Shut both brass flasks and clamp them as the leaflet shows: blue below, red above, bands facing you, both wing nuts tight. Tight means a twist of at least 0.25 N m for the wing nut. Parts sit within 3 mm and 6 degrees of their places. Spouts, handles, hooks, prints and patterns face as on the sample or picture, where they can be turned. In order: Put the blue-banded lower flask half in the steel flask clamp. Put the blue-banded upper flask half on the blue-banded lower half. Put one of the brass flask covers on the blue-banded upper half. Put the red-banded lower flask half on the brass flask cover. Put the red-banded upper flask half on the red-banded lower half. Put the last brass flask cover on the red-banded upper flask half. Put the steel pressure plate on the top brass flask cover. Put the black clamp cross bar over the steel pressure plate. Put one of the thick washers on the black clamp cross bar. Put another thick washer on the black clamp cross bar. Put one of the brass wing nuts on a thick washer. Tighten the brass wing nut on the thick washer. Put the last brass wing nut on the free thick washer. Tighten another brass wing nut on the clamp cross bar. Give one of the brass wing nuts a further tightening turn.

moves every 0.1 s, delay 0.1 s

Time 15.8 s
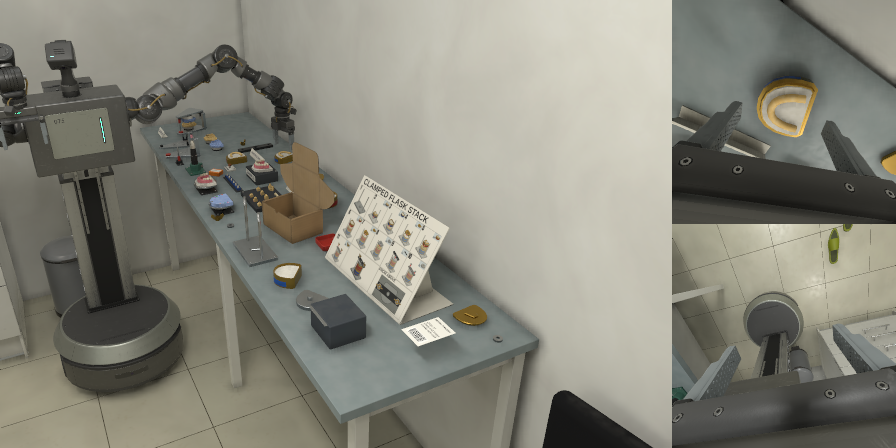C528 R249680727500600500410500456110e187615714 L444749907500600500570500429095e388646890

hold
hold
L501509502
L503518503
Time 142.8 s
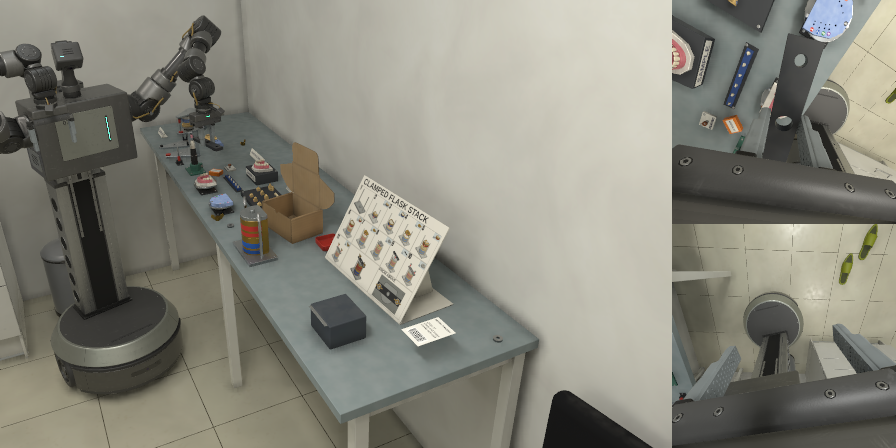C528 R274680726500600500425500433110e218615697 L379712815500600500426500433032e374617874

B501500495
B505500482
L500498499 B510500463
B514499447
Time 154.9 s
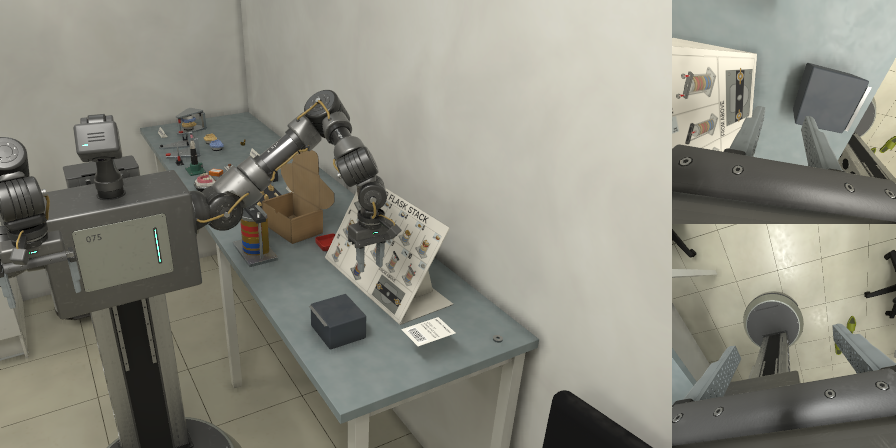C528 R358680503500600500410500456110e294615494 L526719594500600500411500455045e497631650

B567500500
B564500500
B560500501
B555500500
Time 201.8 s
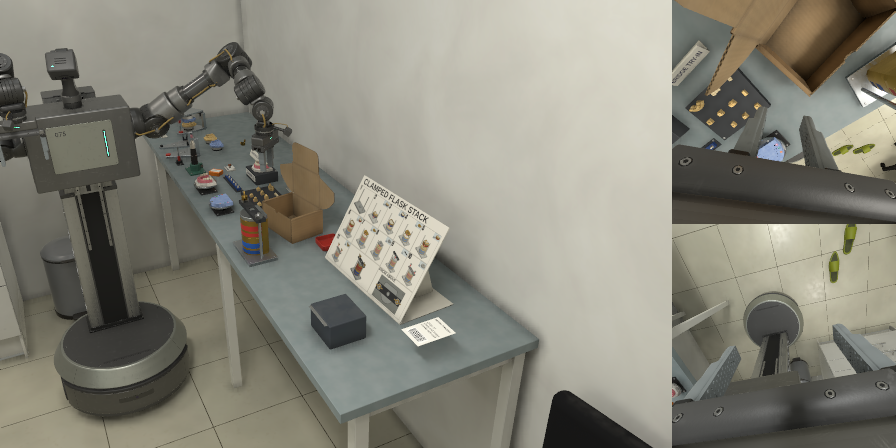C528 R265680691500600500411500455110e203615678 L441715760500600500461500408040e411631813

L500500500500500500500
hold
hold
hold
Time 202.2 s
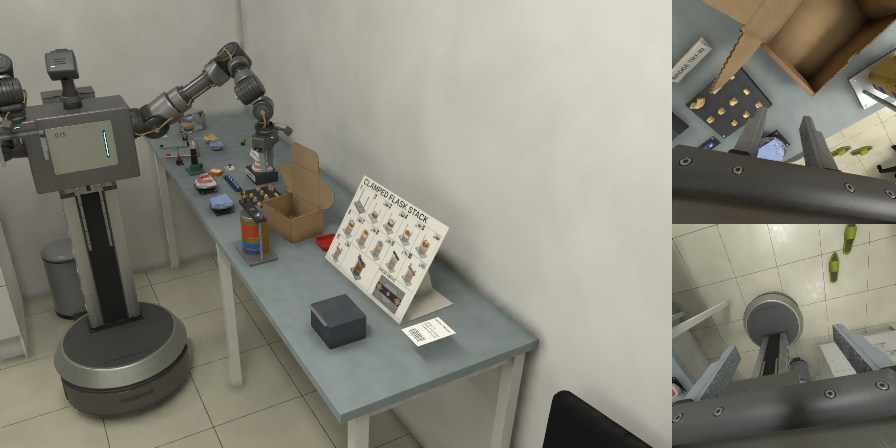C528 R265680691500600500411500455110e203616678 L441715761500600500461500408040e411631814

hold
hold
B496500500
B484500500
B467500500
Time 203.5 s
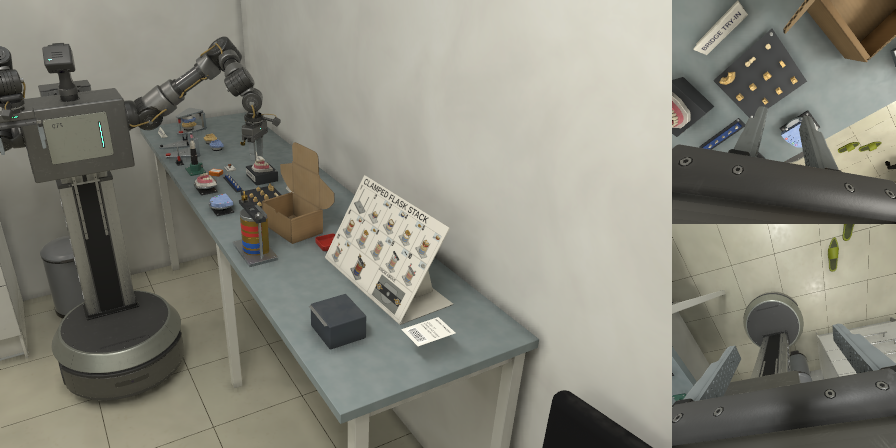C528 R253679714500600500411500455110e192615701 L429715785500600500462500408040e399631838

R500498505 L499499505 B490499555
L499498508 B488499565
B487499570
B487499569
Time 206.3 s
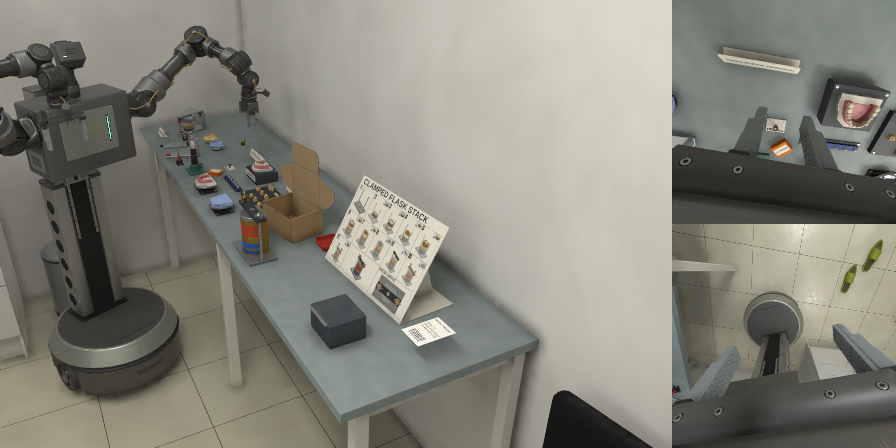C528 R283680728500600500434500425110e231615693 L410723894500600499542499409040e356634919

L483511555500480500500
L483512555500480500500
L483512555501480501500
L483511554501481501500
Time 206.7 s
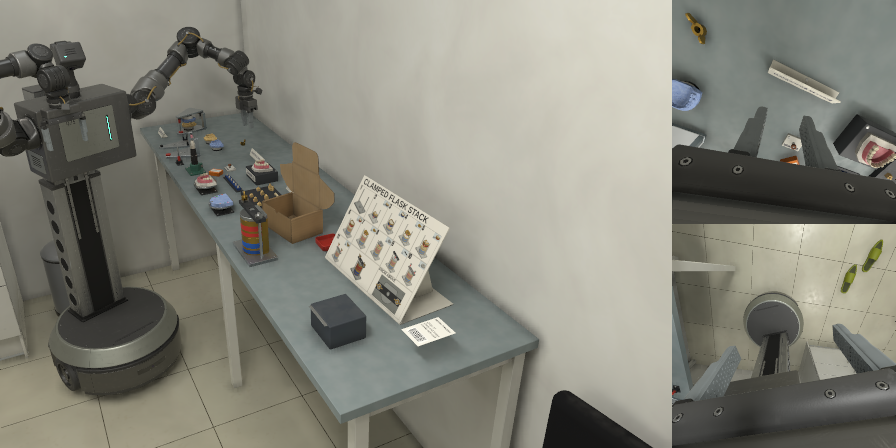C528 R283680728500600500434500425110e231616693 L403728916501600499566499425040e345637928

L483511554501481500500
L482512554501480500500
L483516552501481500500
L484522548500483500500
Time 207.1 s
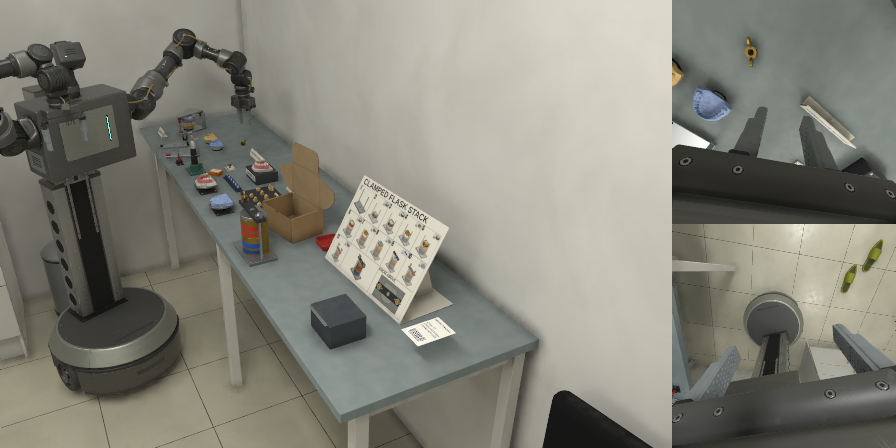C528 R283680728500600500434500425110e231616693 L397733938500600500584500446040e338640933

L488533537500487500500
L493540524501491500500
L497537511
L499527504
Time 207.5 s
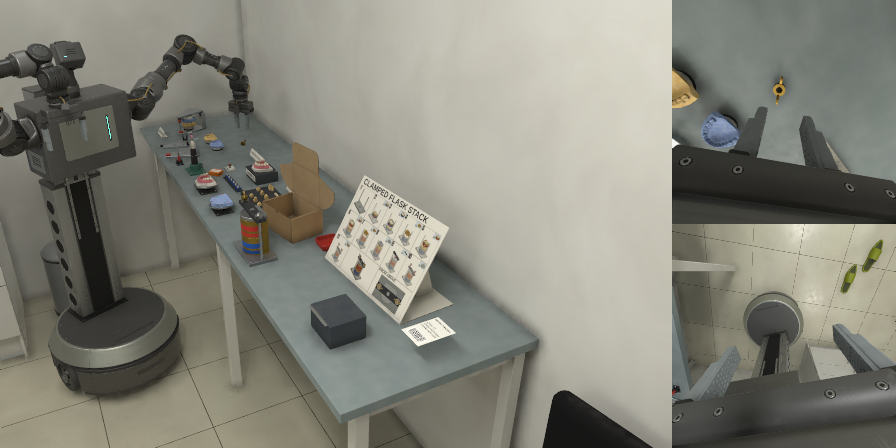C528 R283680728500600500434500425110e231616693 L392745954500600499593500463040e337648938

L500514500
hold
hold
hold
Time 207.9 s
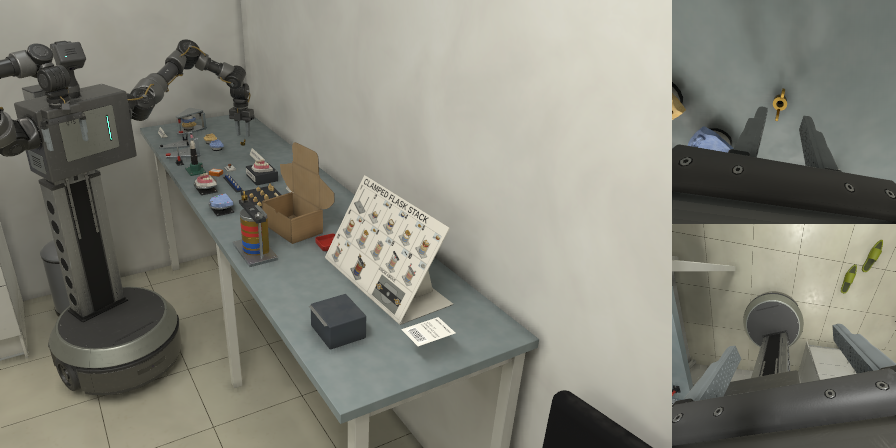C528 R283680728500600500434500425110e231616693 L392752955500600500593500464040e339652939

hold
L498508502
L496516503
L496521503
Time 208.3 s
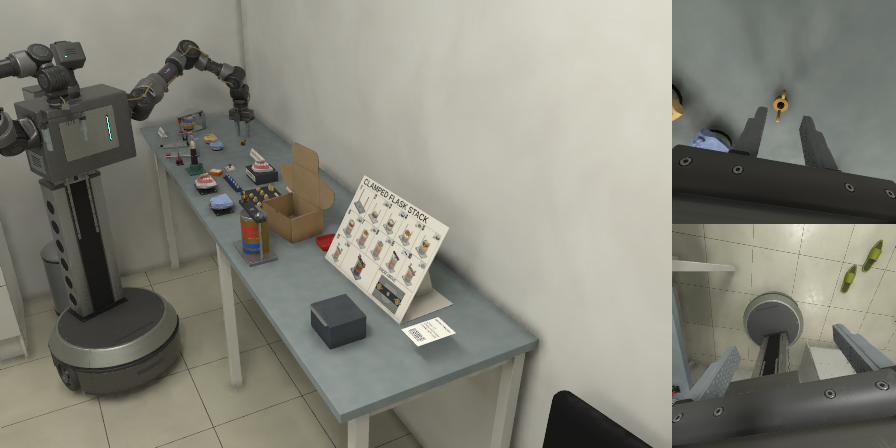C528 R283680728500600500434500425110e231616693 L391754955500600500593500464040e339652939

L498520502
L500518501
L500515500
L500509500
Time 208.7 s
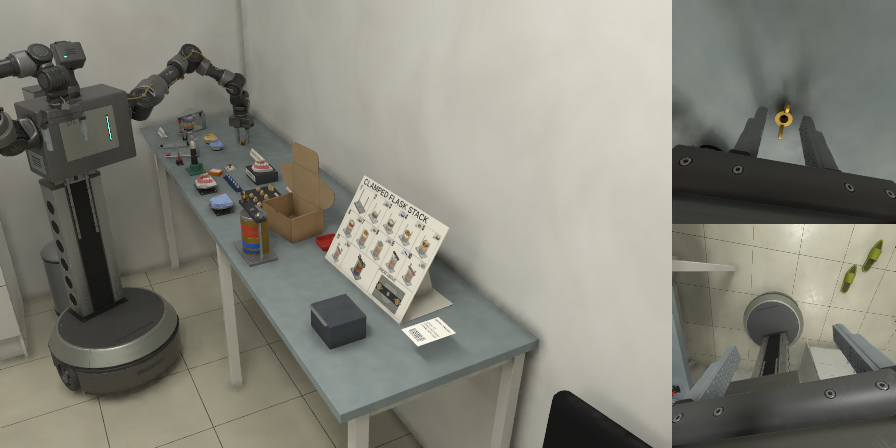C528 R283680728500600500434500425110e231616693 L390762956500600500593500464040e340657940

hold
hold
L499499499500499500467
hold
L500500500500500500500
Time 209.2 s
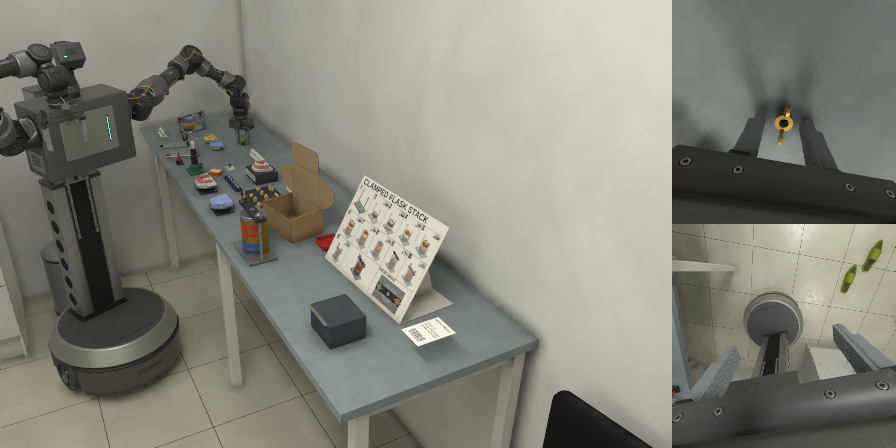C528 R283680728500600500434500425110e231616693 L390764956500600500593500464040e341658940

hold
hold
hold
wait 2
L500488500
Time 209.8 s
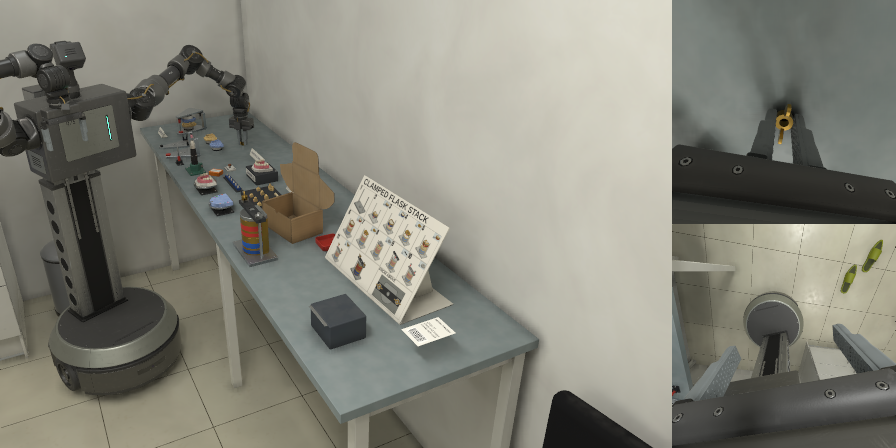C528 R283680728500600500434500425110e231616693 L390764956500600500593500464019e341658940

L500474499
L500459495
L501451489
L504448480
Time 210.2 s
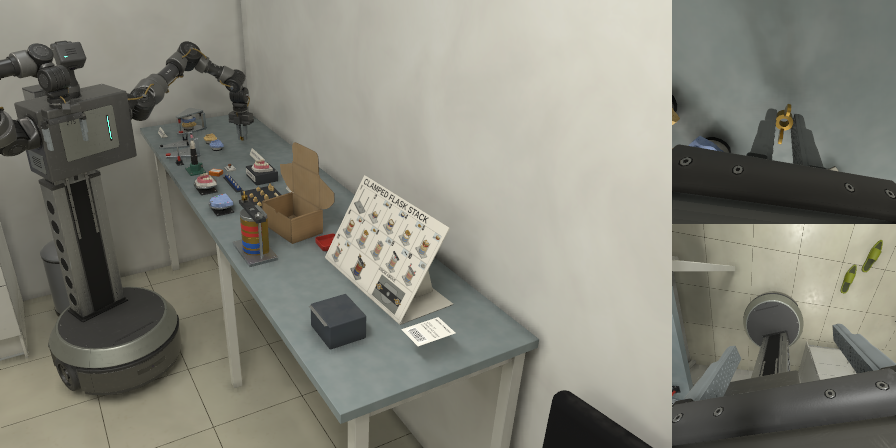C528 R283680728500600500434500425110e231616693 L391755955500600500593500464019e338653939

L507452472e493476492
L509461463
L511468456
L511476451
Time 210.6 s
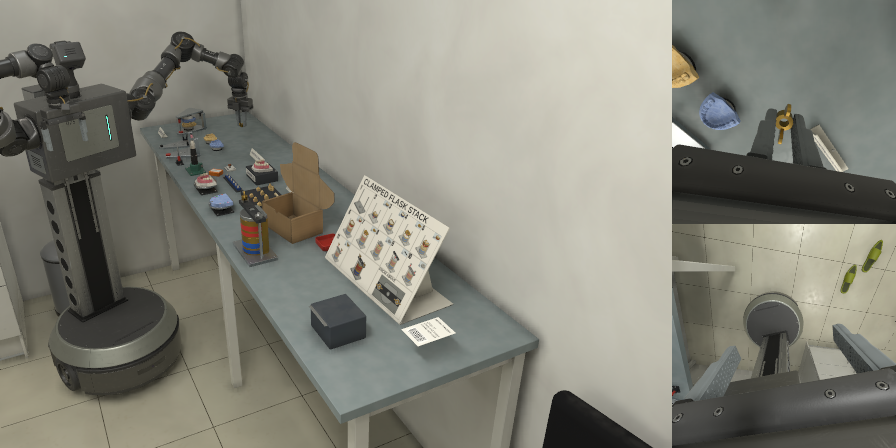C528 R283680728500600500434500425110e231615693 L393736945500600501593500464019e335642936

L512483447
L512488445
L513490445
L513490445e521490484
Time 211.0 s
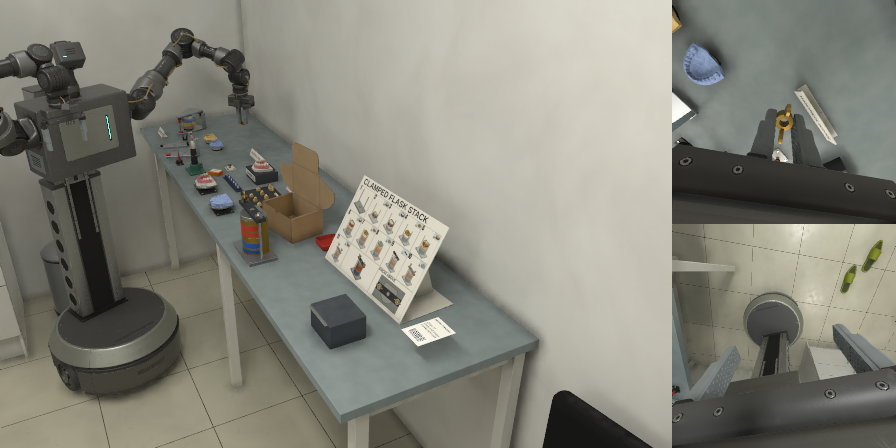C528 R283680728500600500434500425110e231615693 L397728924500600501593500464019e339639932

L513490445e523488481
L513490445e524492481
L513490444e526495481
L512490445e525487474
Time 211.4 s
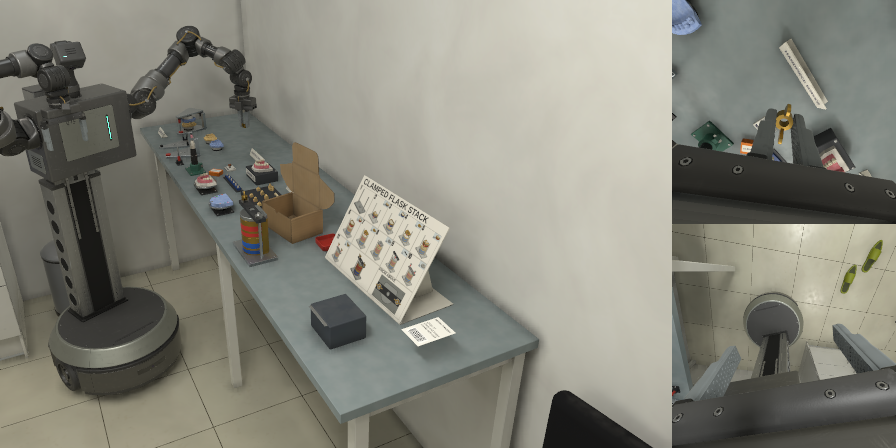C528 R283680728500600500434500425110e231615693 L403723902500600501593500464019e348635925

L513490445e525484469
L513490446e524487468
L513489445e524489467
L513489445e524490466
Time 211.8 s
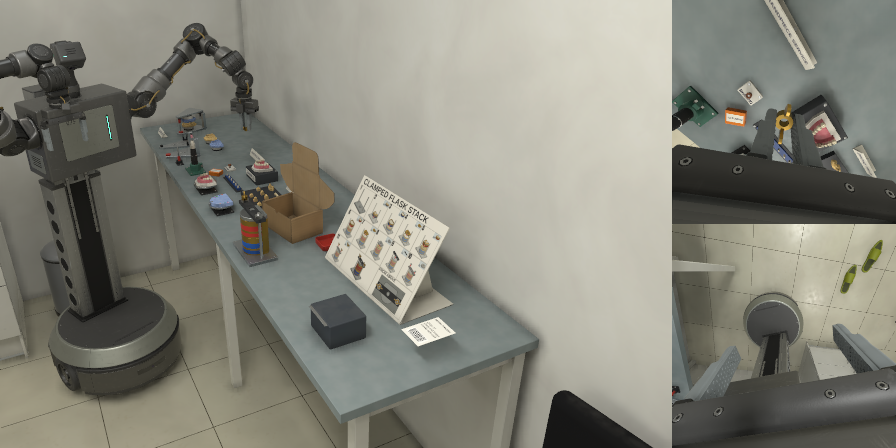C528 R283680728500600500434500425110e231616693 L407720879500600501593500464019e359630913

L513489445e524492464
L513489445e521491461
L513489445e518489457
L513489444e515488454
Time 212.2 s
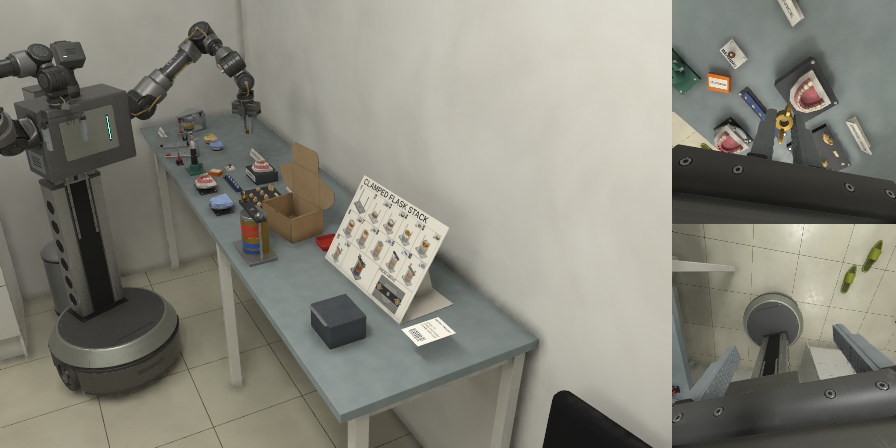C528 R283680728500600500434500425110e231616693 L412715857500600501593500464019e368626898

L513489445e514490454
L513489445e516497456
L514489446e517504458
L513490447e517509459
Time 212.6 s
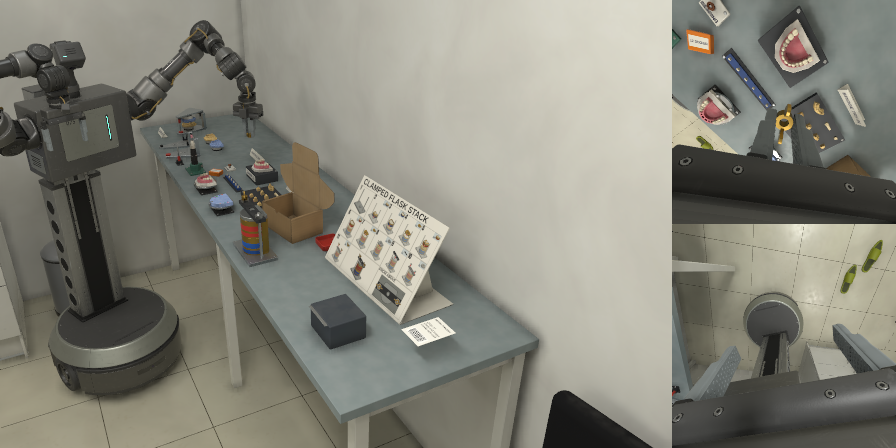C528 R283680728500600500434500425110e231615693 L417711835500600501593500464019e375623879

L512490449e513506457
L509492458e507501462
L507494470e502499471
L503496484e500500485
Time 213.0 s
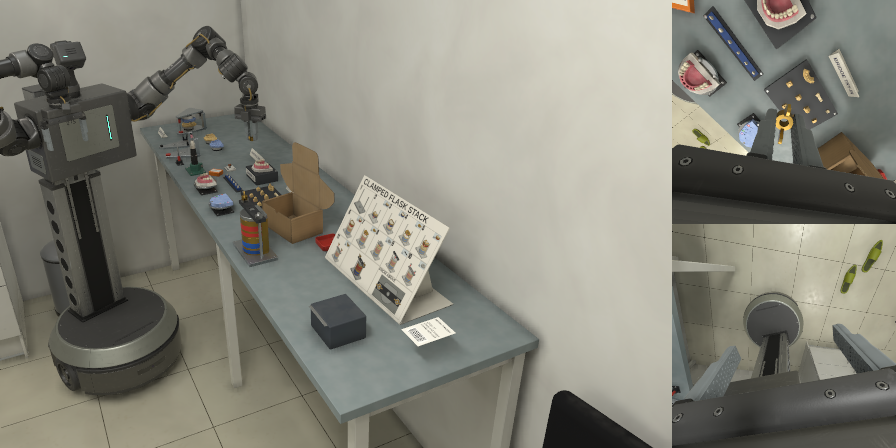C528 R283680728500600500434500425110e231615693 L422707815500600501593500464019e380625861

Le499500495
L500500501499500500500
hold
hold
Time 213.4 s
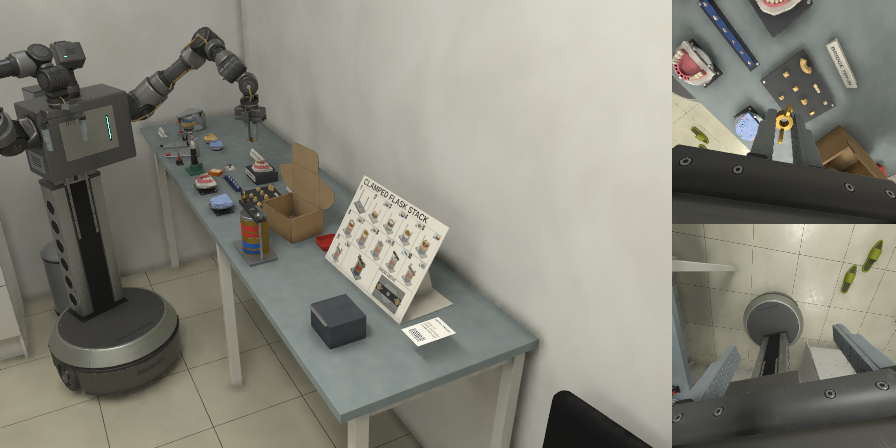C528 R283680728500600500434500425110e231616693 L423706811500600500593500464019e380625857

B501500496
B503500484
B506500467
L500500497 B509500451
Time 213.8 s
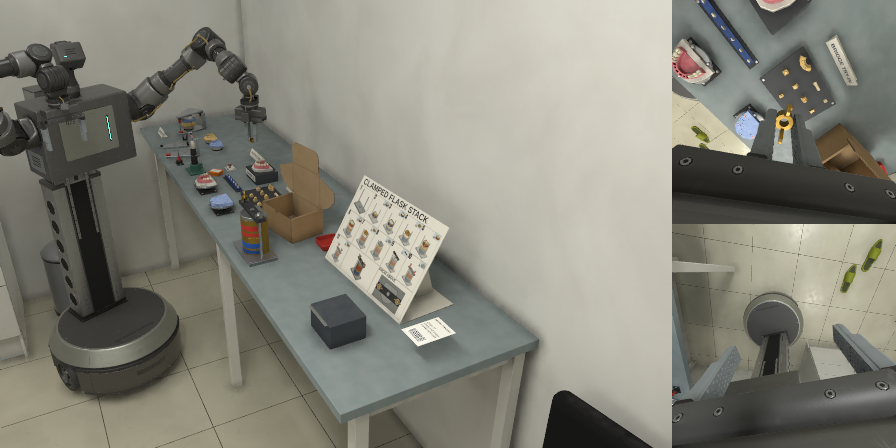C528 R282679727500600500433500426110e229616693 L423707808500600499593500463019e381625855

R498501497 B511499440
B512499431
L499499498 B512499429
B512499433
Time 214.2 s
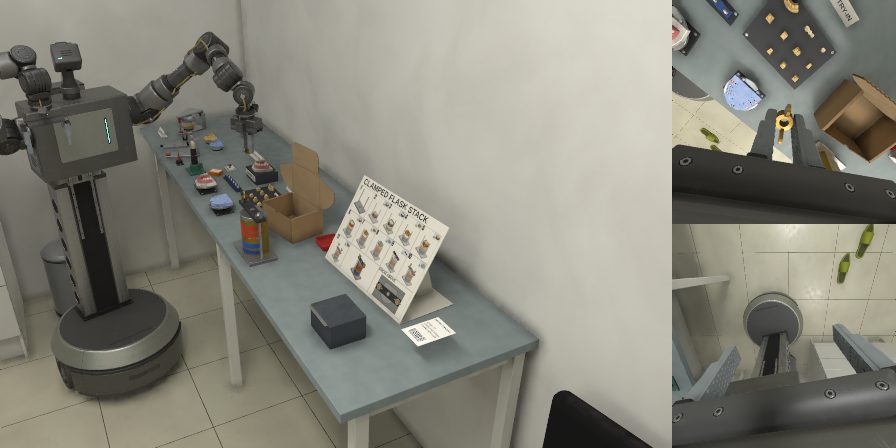C528 R269680720500600500421500438110e211616695 L422707775500600500585500448019e388625829

B511499442
B509500454
L501500502 B506500470
R501499501 L501500503 B503500485
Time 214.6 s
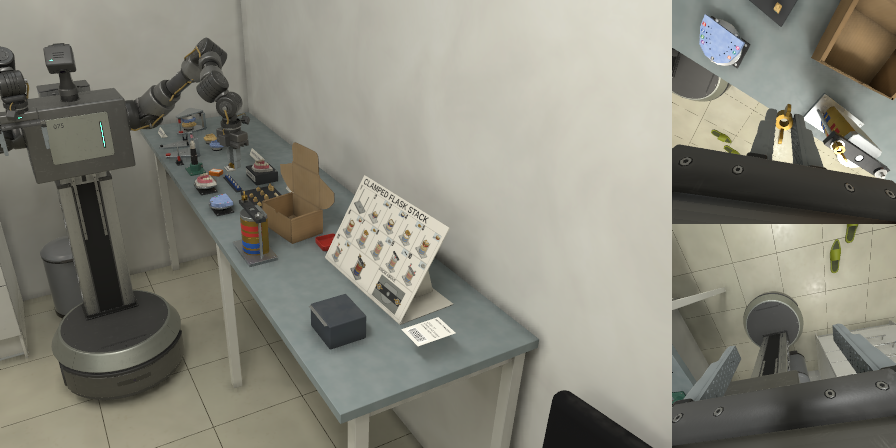C528 R255680714500600500412500453110e193616700 L414706742500600500575500434019e391625801

R502499502 L501499504 B506500497
B517500501
B531500501
B543500500
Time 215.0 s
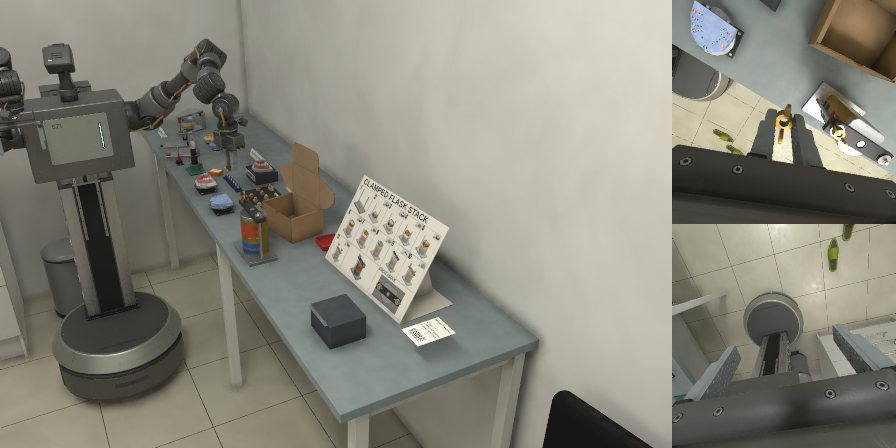C528 R254679713501600499411500455110e193616698 L414706737500600499573499432019e392625795

L502504493 B552500500
B559500500
B563500500
B564500500
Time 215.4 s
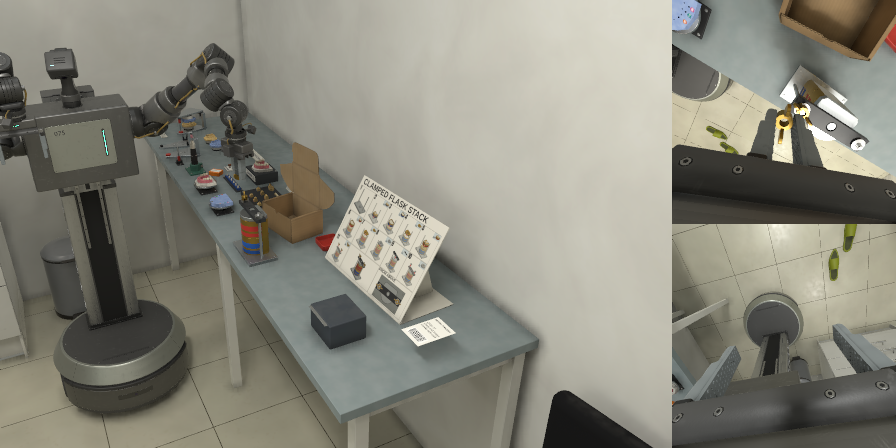C528 R264680692500600500411500455110e202616680 L424707717500600500573500432019e402625777

B563500499
B558500499
B550500500
B540500500
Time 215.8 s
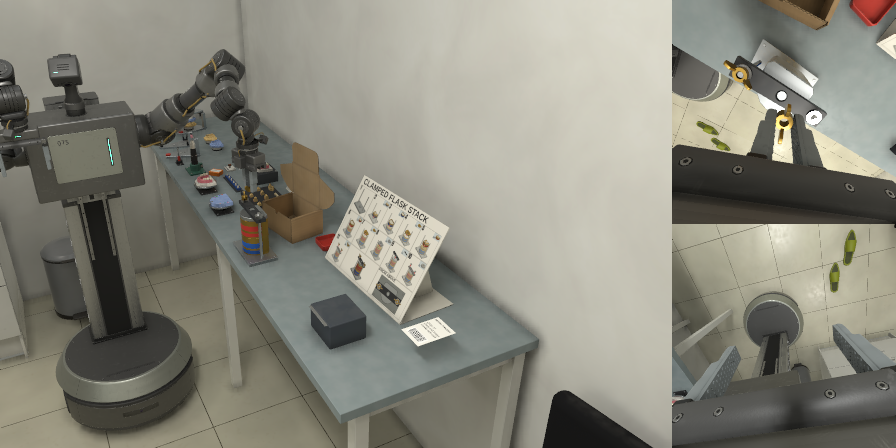C528 R276680669500600500411500455110e214616656 L436707693500600500573500432019e414625753

B528500500
B515500500
hold
hold
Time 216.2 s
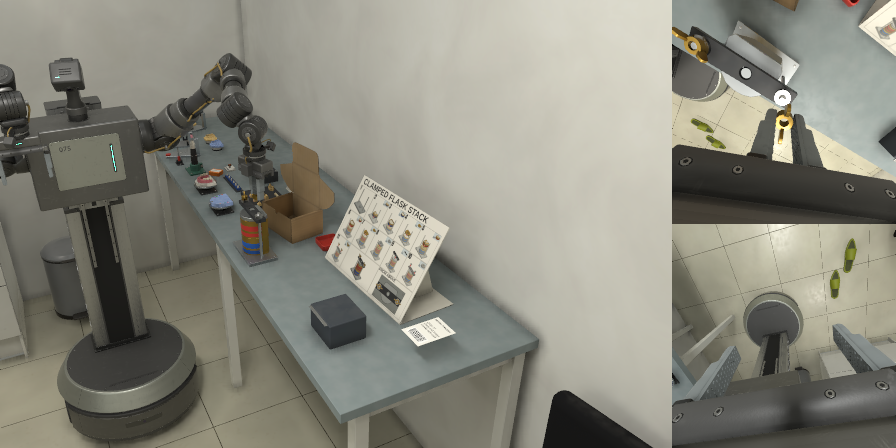C528 R282680657500600500411500455110e220616645 L442707681500600500573500432019e419625741

hold
hold
hold
hold
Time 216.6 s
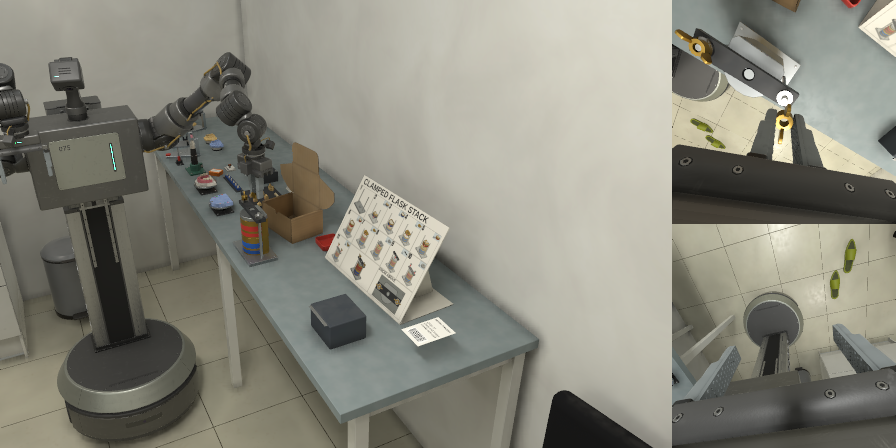C528 R281679658500600500411500455110e219616645 L441706683500600499573500432019e419625742

hold
hold
L499507501
L500516500e509511500
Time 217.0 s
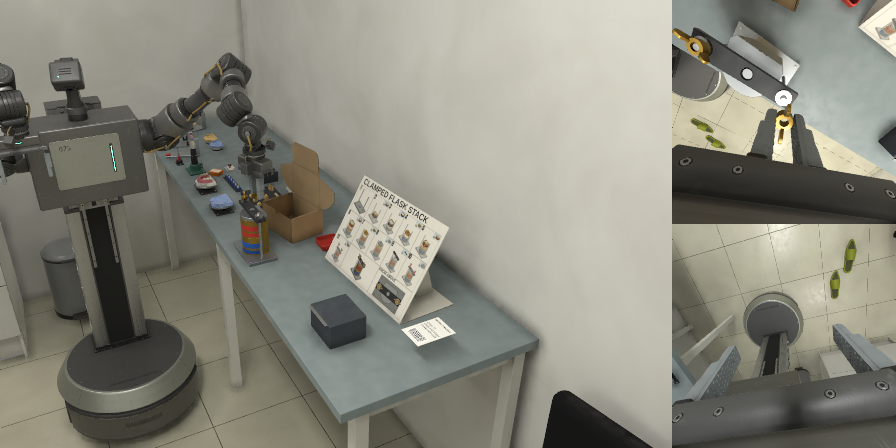C528 R281680658500600500411500455110e220616645 L441706682500600500573500432019e419625742

L500523500e514517500
L500524500e513518500
L500521501
L500515501
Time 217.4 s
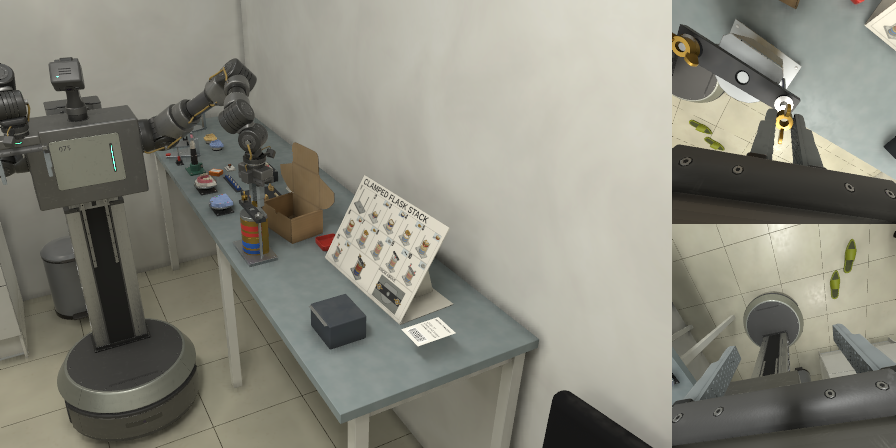C528 R281680658500600500411500455110e220616645 L441714682500600500573500432019e424630742

L499507500
hold
hold
hold
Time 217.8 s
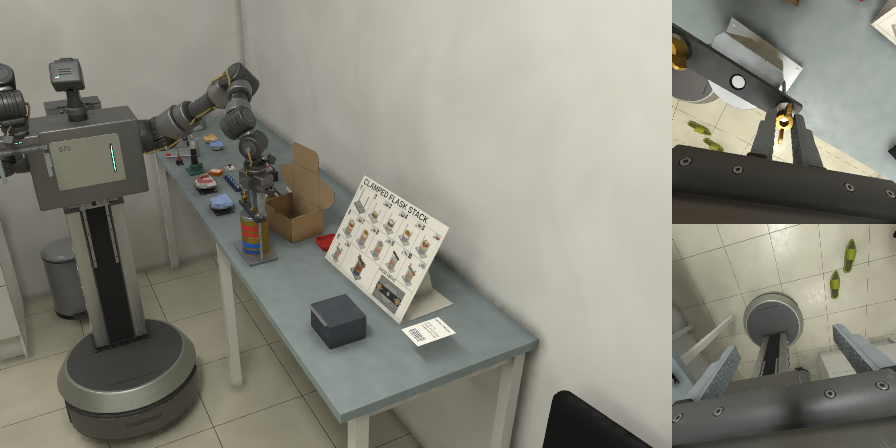C528 R281680658500600500411500455110e220616645 L441719682500600500573500432019e425633742

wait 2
L500501500
L500503500
L500505500
L500505501
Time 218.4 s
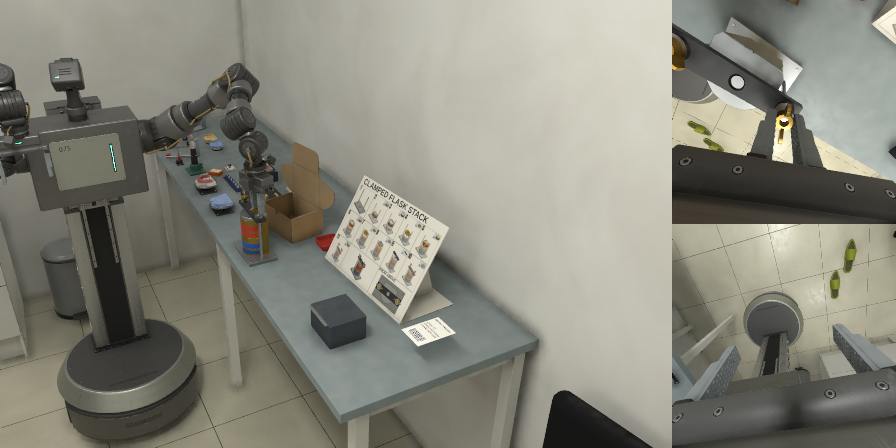C528 R281680658500600500411500455110e220616645 L441719682500600500573500432019e425633742

L500504500
L500502500
hold
hold
L500502500500516500500
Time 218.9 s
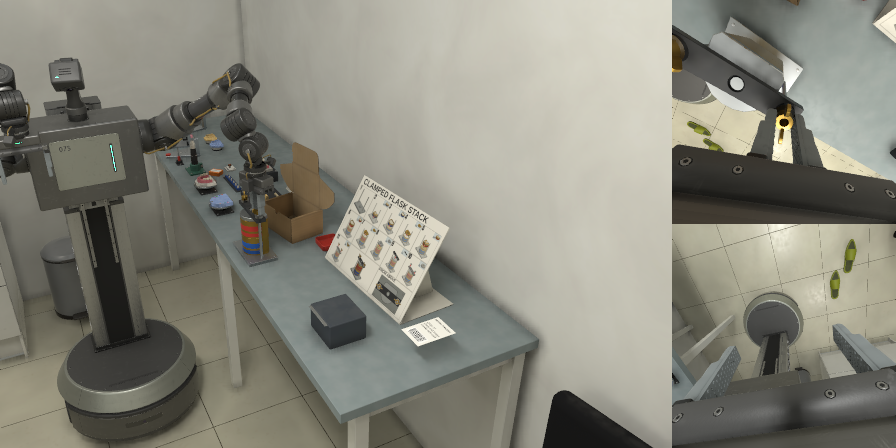C528 R281680658500600500411500455110e220616645 L441720683500600500573500432019e426633742

L500502500500533500500
L500502500500548500500e499499498
L500502500500556500500e500500499
L500502500500560500500e502502500
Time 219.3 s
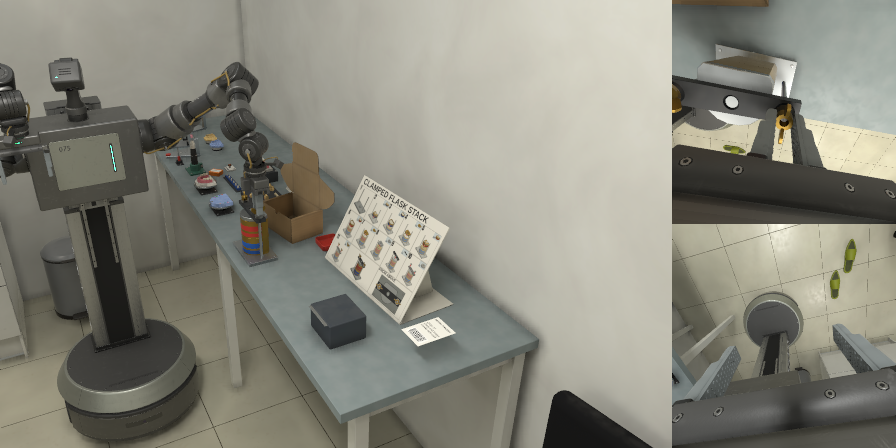C528 R281680658500600500411500455110e220616645 L441720683500600500533500406019e425632741

L500502500500560499500e500500499
L500501499500560500500e502502500
L500501499500560500500
L500501499500554500500e500500500
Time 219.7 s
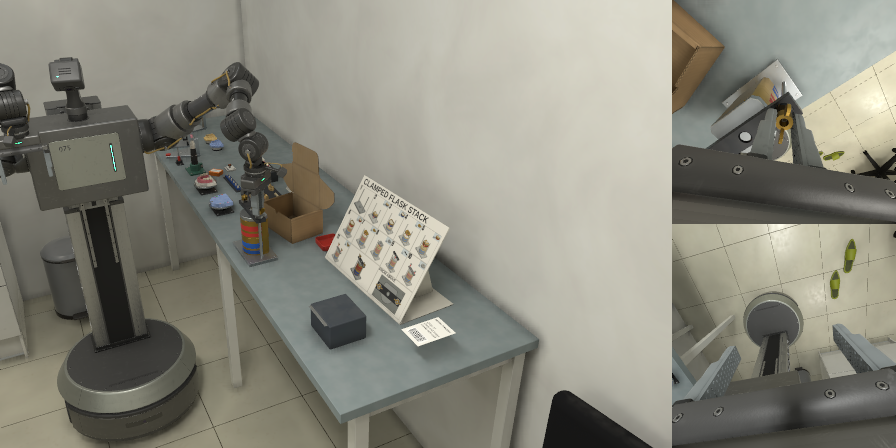C528 R281680658500600500411500455110e220616645 L441720683500600500453500412019e425632741

L500501499500544500531e502503501
L500501499500526500500
L500501499500511500500
hold
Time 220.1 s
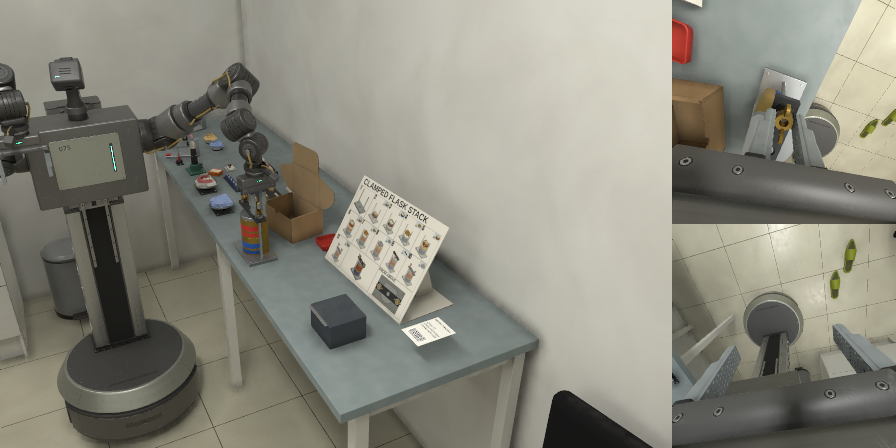C528 R281680658500600500411500455110e220615645 L441720683500600500416500446029e425633741

hold
hold
L500499501
L504494503
L507489507500499500500
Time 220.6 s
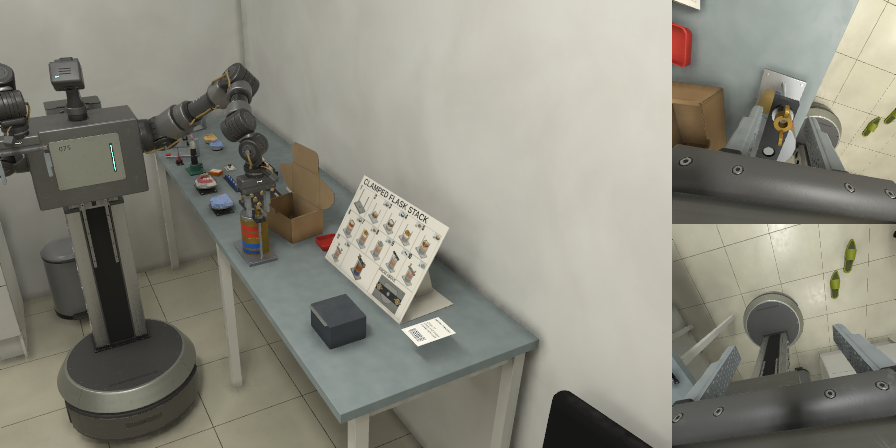C528 R281680658500600500411500455110e220615645 L441720682500600500415500447050e425633741

L502490515500493500500
L496496523500487500500
L499499525500483500500
L506500521500482500500
